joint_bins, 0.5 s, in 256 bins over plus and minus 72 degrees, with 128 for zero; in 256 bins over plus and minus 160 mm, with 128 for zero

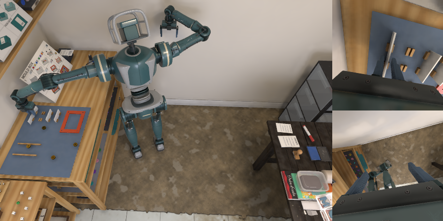R joints 147 80 -125 121 -71 103 -117, 331 -357 287, 1 1 -100, -39 -92 -1, 110. L joints 51 101 -102 48 -47 61 -89, 112 789 45, -1 0 -100, -39 -92 0, 20. Torso joints 390. Base. Camera -1120 189 1402, 55 -20 -81, -34 -94 0

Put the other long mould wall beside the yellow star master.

128 128 128 128 128 128 128 255 128 128 127 128 129 128 128 0 128 128 128 128
